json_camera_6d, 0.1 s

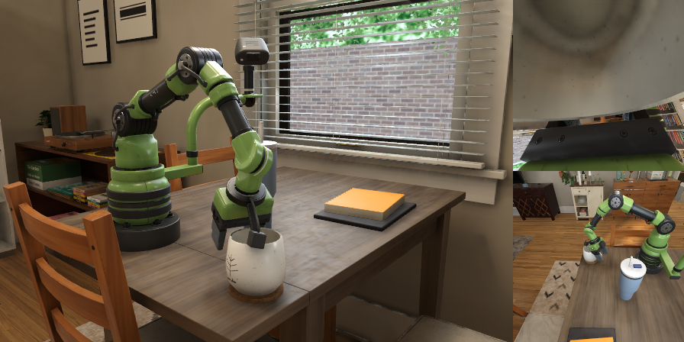R -39 121 794, -20 79 58, -90 9 -42, 60. Camera 340, -1 -98 -19
{"arm": {"position": [-0.039, 0.121, 0.794], "rotation": [0.387, 0.607, -0.694, -0.901, 0.089, -0.424], "gripper": 0.060}}

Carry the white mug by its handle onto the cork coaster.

{"arm": {"position": [-0.039, 0.121, 0.794], "rotation": [0.386, 0.608, -0.694, -0.901, 0.089, -0.424], "gripper": 0.060}}
